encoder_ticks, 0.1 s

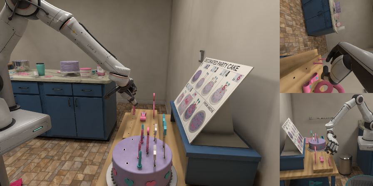R joints -33 29 105 -90 -59 27, 496 488 978, 38 47 -80, -72 69 7, 7, tips 24 46 155, 25 88 156, 9 62 105, -14 58 94, -30 56 84. Torso joints 571. Camera 827 -350 1306, -32 91 -28, 94 33 2
1678,2383,3240,1026,1382,2350,7,24,46,155,25,88,156,9,62,105,-14,58,94,-30,56,84,571

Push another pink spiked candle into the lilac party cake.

1664,2399,3235,1049,1396,2329,7,24,46,155,25,88,156,9,62,105,-14,58,93,-30,56,84,571
